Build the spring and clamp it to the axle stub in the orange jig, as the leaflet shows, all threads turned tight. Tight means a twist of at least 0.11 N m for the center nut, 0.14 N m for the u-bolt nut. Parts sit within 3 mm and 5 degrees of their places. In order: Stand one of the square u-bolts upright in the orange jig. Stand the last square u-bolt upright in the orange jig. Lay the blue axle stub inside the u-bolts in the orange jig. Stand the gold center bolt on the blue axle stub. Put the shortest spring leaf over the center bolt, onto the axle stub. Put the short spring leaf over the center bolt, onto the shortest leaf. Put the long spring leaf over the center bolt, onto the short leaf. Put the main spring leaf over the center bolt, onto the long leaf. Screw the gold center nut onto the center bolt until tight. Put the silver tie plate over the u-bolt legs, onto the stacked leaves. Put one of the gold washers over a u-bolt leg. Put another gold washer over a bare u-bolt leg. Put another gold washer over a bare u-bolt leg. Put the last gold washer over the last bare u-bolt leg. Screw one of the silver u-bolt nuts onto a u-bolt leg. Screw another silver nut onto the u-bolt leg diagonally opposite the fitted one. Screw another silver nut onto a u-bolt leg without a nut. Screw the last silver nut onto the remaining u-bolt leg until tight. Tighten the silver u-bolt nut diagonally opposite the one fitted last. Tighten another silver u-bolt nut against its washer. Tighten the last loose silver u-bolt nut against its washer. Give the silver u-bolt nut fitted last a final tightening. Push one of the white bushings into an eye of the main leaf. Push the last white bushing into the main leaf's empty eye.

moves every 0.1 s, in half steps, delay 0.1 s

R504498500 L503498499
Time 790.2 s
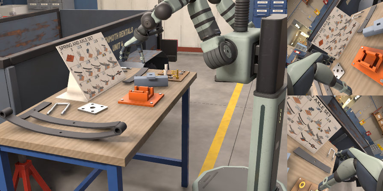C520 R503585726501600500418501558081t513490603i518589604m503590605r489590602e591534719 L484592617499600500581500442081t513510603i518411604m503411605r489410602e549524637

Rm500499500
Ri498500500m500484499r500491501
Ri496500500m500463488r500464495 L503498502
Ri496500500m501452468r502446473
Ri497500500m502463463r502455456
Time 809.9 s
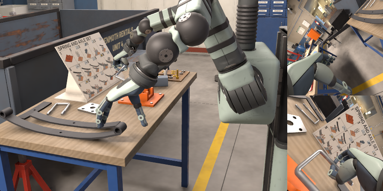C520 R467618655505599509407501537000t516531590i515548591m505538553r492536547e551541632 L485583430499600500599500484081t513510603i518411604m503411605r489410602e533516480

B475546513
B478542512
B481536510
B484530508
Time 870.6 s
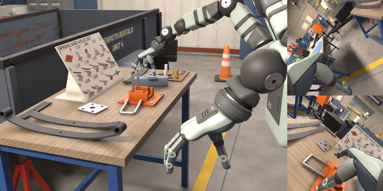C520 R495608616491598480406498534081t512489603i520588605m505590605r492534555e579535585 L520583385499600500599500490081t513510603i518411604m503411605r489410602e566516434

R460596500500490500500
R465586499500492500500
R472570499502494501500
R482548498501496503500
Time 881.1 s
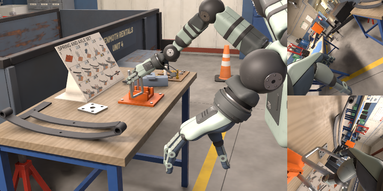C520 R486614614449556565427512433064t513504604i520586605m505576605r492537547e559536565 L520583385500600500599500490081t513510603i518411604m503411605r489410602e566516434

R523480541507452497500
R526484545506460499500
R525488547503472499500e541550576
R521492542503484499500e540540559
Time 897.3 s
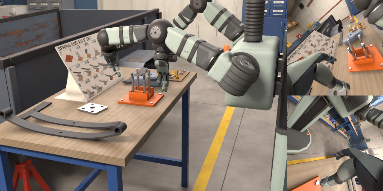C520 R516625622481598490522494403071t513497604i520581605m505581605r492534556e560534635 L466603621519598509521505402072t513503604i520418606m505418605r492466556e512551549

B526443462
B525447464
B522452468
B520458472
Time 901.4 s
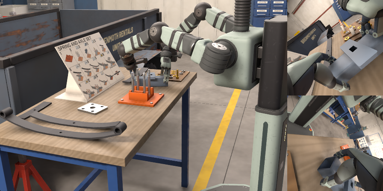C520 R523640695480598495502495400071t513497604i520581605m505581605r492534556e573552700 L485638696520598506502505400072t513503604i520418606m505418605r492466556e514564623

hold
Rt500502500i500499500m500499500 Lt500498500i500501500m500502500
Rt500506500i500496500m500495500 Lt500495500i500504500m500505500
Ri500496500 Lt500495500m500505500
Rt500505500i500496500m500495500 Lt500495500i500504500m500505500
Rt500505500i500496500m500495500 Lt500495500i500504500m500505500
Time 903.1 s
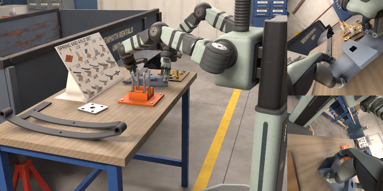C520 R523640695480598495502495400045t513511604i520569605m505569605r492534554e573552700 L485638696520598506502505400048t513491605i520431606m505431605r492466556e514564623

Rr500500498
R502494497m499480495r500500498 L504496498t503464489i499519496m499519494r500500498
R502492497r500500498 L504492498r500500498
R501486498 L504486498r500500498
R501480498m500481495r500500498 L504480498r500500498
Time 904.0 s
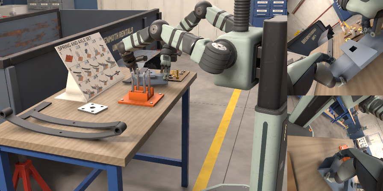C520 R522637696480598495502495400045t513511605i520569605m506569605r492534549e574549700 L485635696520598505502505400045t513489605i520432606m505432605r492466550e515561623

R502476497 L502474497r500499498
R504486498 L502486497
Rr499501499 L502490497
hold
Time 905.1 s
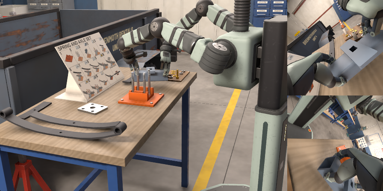C520 R522632695480598495502495400045t513511605i520569605m506569605r491536547e575547699 L485630696520598505502505400045t513489605i520432606m505432605r492464547e515559622

hold
hold
R503484485500502500500 L502484489502502501500
R500474471500506500500 L499474480502506501500
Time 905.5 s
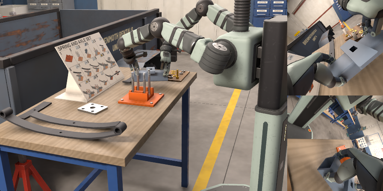C520 R522632695480598495502495400045t513511605i520569605m506569605r491536547e575547699 L485630696520598505502505400045t513489605i520432606m505432605r492464547e515559622

R496462455500510500500 L494460468502510501500
R495454442499512502500 L494454458500514500500
R492446431499514502500 L493446452500516500500
R492444428498516499500 L494442451500516500500
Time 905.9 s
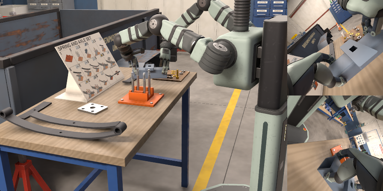C520 R521625686480598497494495400045t513511605i520569605m506568605r491536547e576539693 L484623689520598504494505400045t513489605i520432606m505432605r492464547e514555619

R492442428498518499500 L495442449502518501500
R492442428500518500500 L495442449502518501500
R492440428500516500500 L495442449500518500500
R493442426497516501500 L496440450500518500500
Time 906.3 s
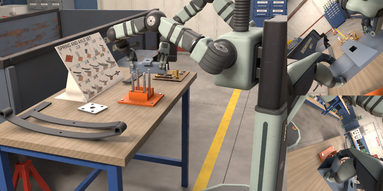C520 R519615673480598499482496402045t513511605i520569605m506568605r491536547e580529681 L482614680520598502483505402045t513489605i520432606m505432605r492464547e511551612

R490442427497516501500 L497442448500516500500e473492454
R490444427499516502500 L496446447500516500500e475488446
R490452427499514502500e516480460 L495452445500514500500e477490447
R488464430500510500500e515488481 L494462444500510500500e482496455
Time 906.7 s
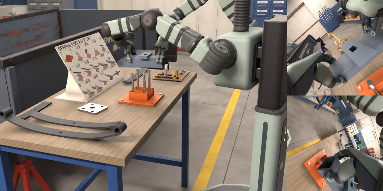C520 R515603656480598502469496405045t513511605i520569605m506568605r491536547e585521669 L480602668520598498469504405045t513489605i520432606m505432605r492464547e507547603

R487476442500506500500e507496500 L492474450500506500500e484498461
R489482455e502500508 L493484460500504500500e487498465
R493488467e496502509 L493490470e490500475
R496494473497500501500e492506509 L496494473
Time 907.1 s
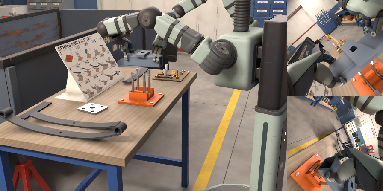C520 R512600645481598503465496406045t513511605i520569605m506568605r491536547e587519666 L477598659520598497465504406045t513489605i520432606m505432605r492464547e505544594

R494496468e487508509 L494496468
R492498461e486510507 L492498461
R493502467e485510509 L493502467
R497504479e486510510 L497506479
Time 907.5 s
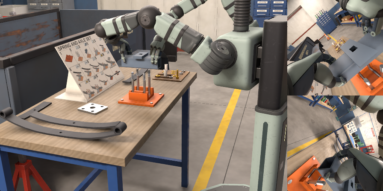C520 R510600637481598503465496406045t513511605i520569605m506568605r491536547e586520666 L474598651520598497465504407045t513489605i520432606m505432605r492464547e504543590

R501502491e489508510 L503504492e495504490
Re493506507 Le497504491
R504494500 L506494502
hold
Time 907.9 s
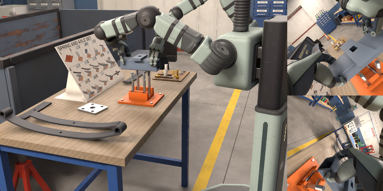C520 R509602635481598503465496406045t513511605i520569605m506568605r491536547e585521667 L474600649520598497465504407045t513489605i520432606m505432605r492464547e503543588

hold
hold
hold
R508504503 L508502503
R508516503499500502500 L509514504
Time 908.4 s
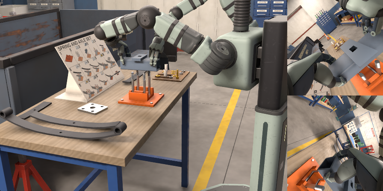C520 R509602635481598503465496406045t513511605i520569605m506568605r491536547e585521667 L473600649520598497465504406045t513489605i520432606m505432605r492464547e503543588

R506536502 L508534503
R503550502 L506550502
R504554500e470526517 L504556500
R504548500e474526526 L504548500
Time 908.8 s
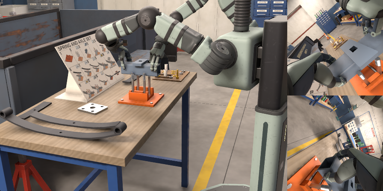C520 R509610635481598502465495406045t513511605i520569605m506568605r491536547e581523667 L474608649520598497465504406045t513489605i520432606m505432605r492464547e503544591

R506532499e479522522 L506532499
R506516499 L506516499
R506504499 L506504499502500501500
hold
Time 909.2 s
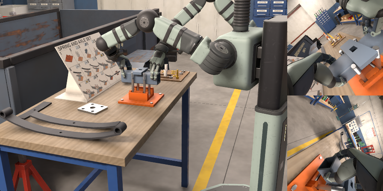C520 R509618635481598502465495406045t513511605i520569605m506568605r491536547e577527670 L474616649520598497465504406045t513489605i520432606m505432605r492464547e502547593

hold
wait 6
R506494502 L508492503
hold
R506492502
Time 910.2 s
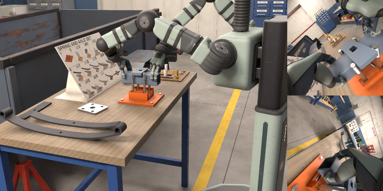C520 R509619635481598503465496406045t513511605i520569605m506568605r491536547e577527670 L474617649520598497465504406045t513489605i520432606m505432605r492464547e502547594

hold
hold
R506504502499498502500 L507502500
R505516503 L507514500502498501500
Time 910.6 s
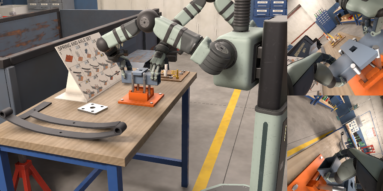C520 R509619636481598503465495406045t513511605i520569605m506568606r491536547e577527670 L474617650520598497465504406045t513490605i520432606m505432605r492464547e503547594

R505532503 L506532502
R503542502e473530516 L504542500
R503546502e474536526 L504544500
R505540503e477532521 L505540503
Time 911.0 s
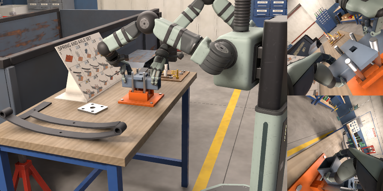C520 R510626636480598502466495406045t513512605i520569605m506569606r491536547e574531672 L474624649519598498466505406045t512490605i520433605m505432605r492464547e502550596

R505526503e482524512 L506526502500500500500
R506514502 L507512500
R506504502 L506502502t505463488i498517496m500517495
hold
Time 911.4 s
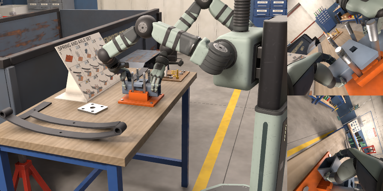C520 R510633636480598502466495406045t514512605i520569605m506569606r491536547e571535674 L474631650520598497466504406045t512490605i520433605m505433605r492464547e501553597

R505496503
hold
L506492502
hold
L506492502
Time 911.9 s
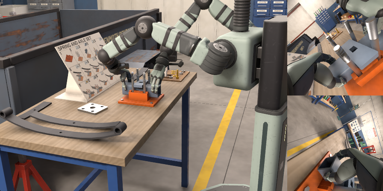C520 R510634636480598502466495406045t514512605i520569605m506569606r491536547e570536674 L474632650520598497466504406045t513490604i519433605m506433605r492464547e501554597

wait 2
R505498503t501519497i499490499m499490498 L506496502t502480497i499509499m500509498
Rt501500500i500499500m500499500 Lt500501500i500501500m500501500
Rt500499500i500501500m500501500 Li500499500m500499500
R503496502
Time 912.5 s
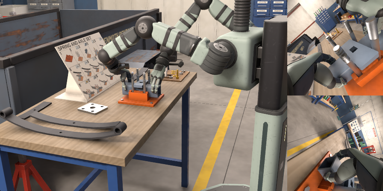C520 R510634636480598502466495406046t514511605i520570606m506570606r491536547e570536674 L474632650519598498466505406046t512492605i519433605m506433605r492464547e501554597

Rt500499500i500501500m500500499 Lt501499500i500498500m500498500
R504498500m500500499 Li500498500m500498500
Rt500495500i500504500m500504500 Lt501503500i500495500m500495500
Rt499492500i500508500m500508500r500499504 Lt501506500i500492500m500492500r500501504
Rt499490500i499511500m500511500r501498505 Lt501509499i500489500m500490500
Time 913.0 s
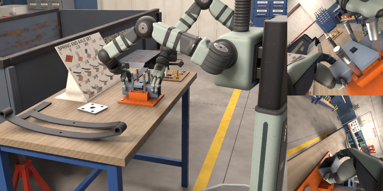C520 R510634636480598502466495406054t514508605i521574606m506574606r491536547e570536675 L474632650520598498466505406054t513495604i519429605m506429605r492464547e500554597

Ri499507500m500506500r501498506 Lt500506500r500501505
Rt500497500i499501500m499501500r500499505 Lt500502500i500497500m500497500r500501505
Rm499498500
Ri500497500m500497500r500500502 Lt500498500
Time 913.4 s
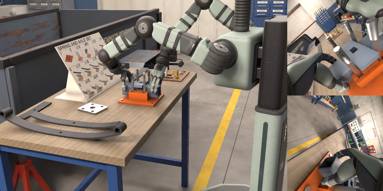C520 R510634636480598502466495406069t513499605i520582606m505581606r492533554e570536675 L474632650520598498466505406069t513502604i519420605m506421605r492466554e500554597

Ri500498500 Lr500500501
Rr500500501
hold
R503490499 L503488499
R503474499 L504474500
R503454502 L504454500
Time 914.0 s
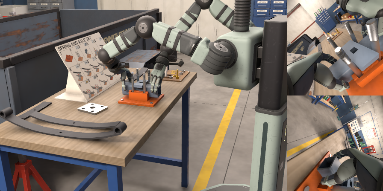C520 R510632636480598502466495406066t513500605i520579606m506579606r491533555e570535674 L474630650520598498466505406067t513500604i519421605m506421605r492466555e500554597

R503438502 L506438499
R503440499 L503438499
R503452499 L503452499
R502472501 L503472499
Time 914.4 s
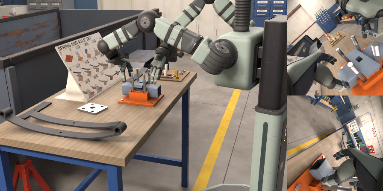C520 R510621636480598502466495406066t513500605i520579606m506579606r491533555e576529674 L475619650519598498466505406067t513500604i519421605m506421605r492466555e502548595

R502488501
hold
R503498499
L504498500
hold
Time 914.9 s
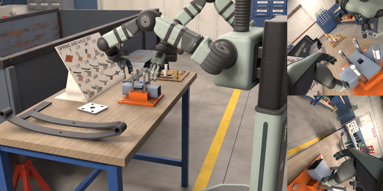C520 R510618636480598502466495406066t513500605i520579606m506579606r491533555e577528674 L474617650520598498466505406067t513500604i519421605m506421605r492466555e503547594

hold
R502500501 L502498501
hold
hold
hold
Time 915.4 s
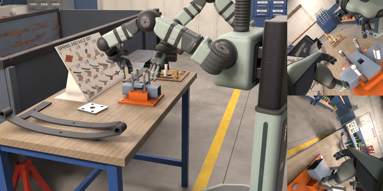C520 R509619636480598502466495406066t513500605i520579606m506579606r491533555e577528674 L474617650520598498466505406067t513500604i519421605m506421605r492466555e503547594

hold
Rt500498500i499503500m499487497
Rt500494499i496507499m498469485
Rt500491499i494509499m499463469
Rt500491498m501471464
Ri497503499
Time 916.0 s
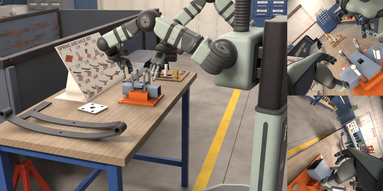C520 R510619636480598502466495406060t513495604i516586605m504550592r491533555e577528674 L474617650520598498466505406067t513500604i519421605m506421605r492466555e503547594

hold
Rt500499500m500498494
Rm500500496
hold
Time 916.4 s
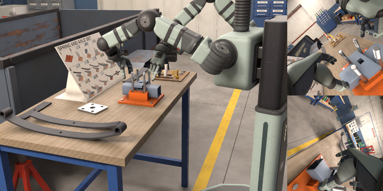C520 R510619636480598502466495406061t513489603i513588604m505536566r491533555e577528674 L474617650520598498466505406067t513500604i519421605m506421605r492466555e503547594

hold
R509498515500502500500t500508501i500497501m500500499 L503496485499492502500
R516498534501502498500t500512501i500493501 L498490466500484504500
R526498555499504497500t499512501i499490501 L495480445500474507500
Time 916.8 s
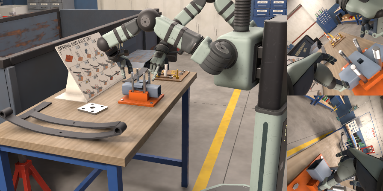C520 R510619637480598502466495406059t513490604i513588604m505537563r491534555e578528674 L474617649519598498468504406067t513500604i519421605m506421605r492466555e503546593

R532498573499506494500t499510500i499489500 L493476429500464507500
R537498590497508493500t500510500i500490500 L490472415499458509500
R542500601497506493500t500511500i500490500 L489472410498456511500
R543500604497506493500t500512500i500489500 L487472409498454511500
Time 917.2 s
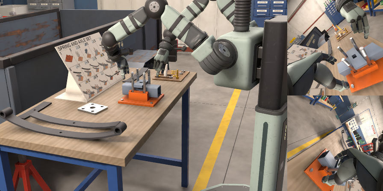C520 R516619652484599502462495408039t512504604i513575605m505536562r491534555e583526682 L472612634514599502491504400067t513500604i519421605m506421605r492466555e512532588

R543500606498508492500t500511500i500489500 L487470409496454509500
R542500605498508492500t500510500i500489500 L489470407495454508500
R542500605497508493500t501505499i501493499m500500499r500500499 L490472408495454508500
R542500605497508493500t500497500i500499500m500501500r500501500 L489472410495456508500
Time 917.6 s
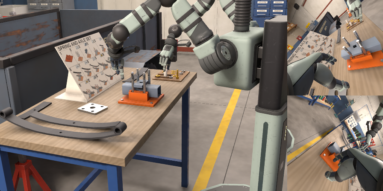C520 R524619674489599500457495410019t512517604i513562605m505536562r491534555e591527693 L469606615506600504525502403067t513500604i519421605m506421605r492466555e522521582

R542500605497508493500t500499500i500499500m500500501 L489472414496458507500
R543500604498508492500t500500501m500500501r500500501 L490476427494462506500
R543500604498508492500t501514497i501487497m500500499r500500499 L493482441495470504500
R540504600497508493500t500501500i499500500m500500499r500499500 L495486456496478502500e513494509
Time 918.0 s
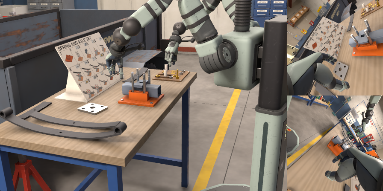C520 R533619696494600498451495413018t513518604i513560605m505537563r491534555e599530703 L466601597500600502554502416067t513500604i519421605m506421605r492466555e531516578

R537512590499508494500t500502500i500499500 L498490470496486502500e505500515
R528528568499506494500t499496501i499505501m500500501r500500501 L500494486
R518538545 L500498496500498500500
R510536521t500499500
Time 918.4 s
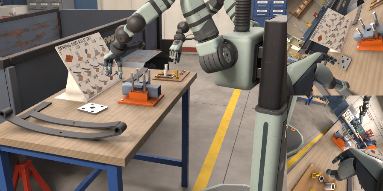C520 R540622715498600496446496416012t513522604i513557605m505537562r491533555e603536711 L465599590498600499563501422067t513500604i519421605m506421605r492466555e533515579

R504526505
R501514498
R501504498
hold
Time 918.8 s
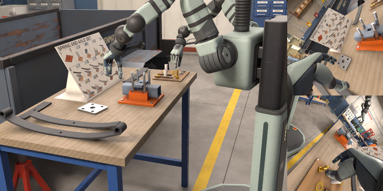C520 R541628718499600496446496416014t512521604i513558605m505537563r491534556e601539713 L465599590499600500563501423067t513500604i519421605m506421605r492466555e533515579

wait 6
R502500497 L499500497
hold
R501498498
hold
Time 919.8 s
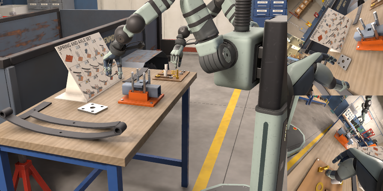C520 R542628718499600496446496416014t512521604i513558605m505537563r491534556e601539713 L464599590499600500563501423067t513500604i519421605m506421605r492466555e533515579

hold
R501506498500496500500
R499514497500492500500
R499520497500492500500
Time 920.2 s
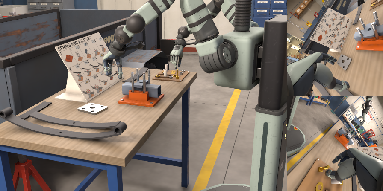C520 R541629718499600496447496415014t512521604i513558605m505537563r491534556e601540713 L464599590499600500563501423067t513500604i519421605m506421605r492466555e533515579

R501522498499494502500
R501518498
R501512498
R501506498
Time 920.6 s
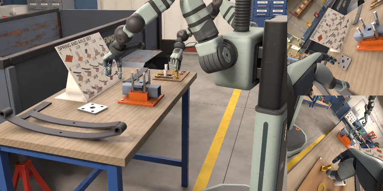C520 R541634718498600496451495413014t512521604i513558605m505537563r491534556e599543715 L464599590499600500563501423067t513500604i519421605m506421605r492466555e533515579

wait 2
Rt500502500
Rt500505500i500497500
hold
Rt500504500i500497500
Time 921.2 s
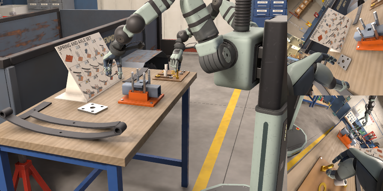C520 R541634718498600496451495413013t512522604i513558605m505537563r491534556e598543715 L464599590499600500563501423067t513500604i519421605m506421605r492466555e533515579

Rt500504500i500496500
hold
Rt500504500i500496500
Rt500504500i500496500
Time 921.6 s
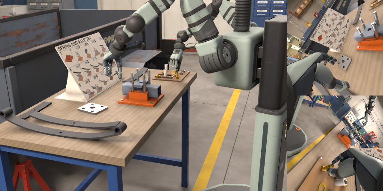C520 R541634718498600496451496413005t513527604i513553605m505537563r491534556e598543715 L464599590499600500563501423067t513500604i519421605m506421605r492466555e533515579

Rt500504500i500496500
Rt500504500i501496500
Rt500500499i500499500
Rt501504498i501496498m500500498r500500498
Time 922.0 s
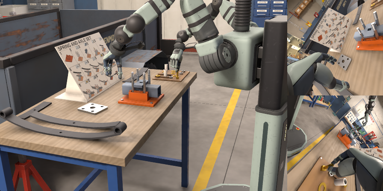C520 R541634718498600496451496413000t513530605i513550605m505537563r491534556e598543715 L464599590499600500563501423067t513500604i519421605m506421605r492466555e533515579

Rm500500497
R503498499t501506499i501495499r500500497
Rt500505499m500500497
R501494498m500500497r500500498
